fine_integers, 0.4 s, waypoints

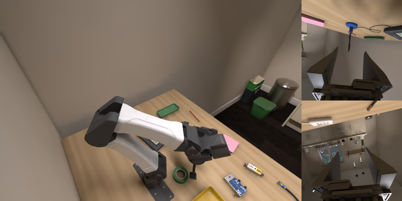R 350 -295 142, 94 6 -34, -6 100 1, 75. L 277 296 94, 72 54 -43, -59 81 3, 75. Camera -111 69 655, 44 63 -64, 82 -58 0
34959,-29498,14216,-458,19212,487,7500,27691,29551,9431,-6087,19473,4321,7454

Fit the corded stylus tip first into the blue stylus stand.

done
